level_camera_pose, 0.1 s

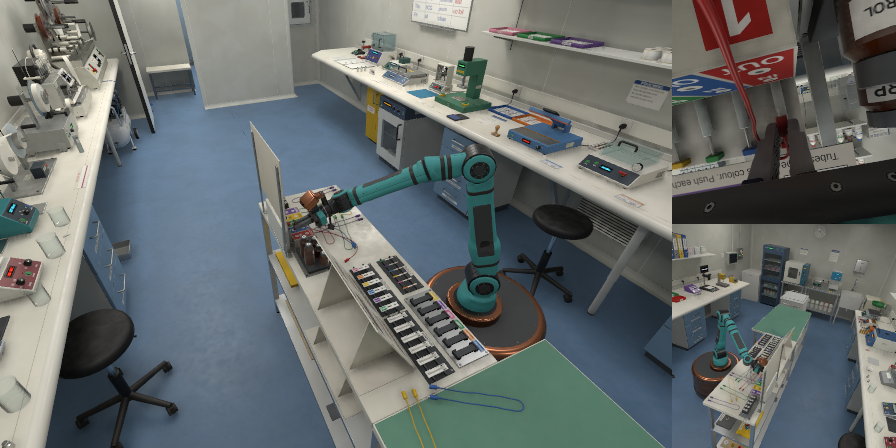R -170 876 1196, -87 28 -40, 41 0 -91, 10. Camera 981, 0 59 81, 100 1 0
R457719549413528460541500409010

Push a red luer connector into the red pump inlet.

R457719549413528460541500409000
